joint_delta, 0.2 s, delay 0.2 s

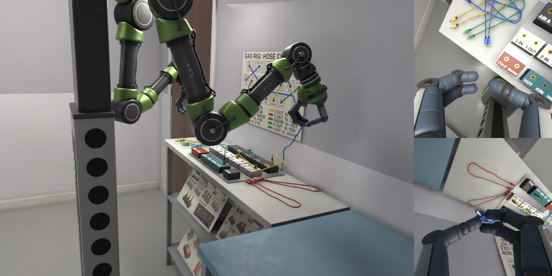R joints 14 13 123 -10 -102 -140, 530 -305 1125, 13 28 -95, -61 78 14, 0, tips 0 -10 130, 12 12 131, -12 1 129. L joints 26 -14 141 27 -110 100, 358 339 1060, 11 33 -94, 48 -84 -24, 16, tips 0 17 129, 12 -16 131, -12 -16 130. Torso joints 744. Base. Camera -215 -1118 1334, 41 88 -24, 91 -42 3

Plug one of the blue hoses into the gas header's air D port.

R556519515546472461500t500503499i500492495m500500500 L500500500500500500499t500500500i500499500m500500500 B500500500
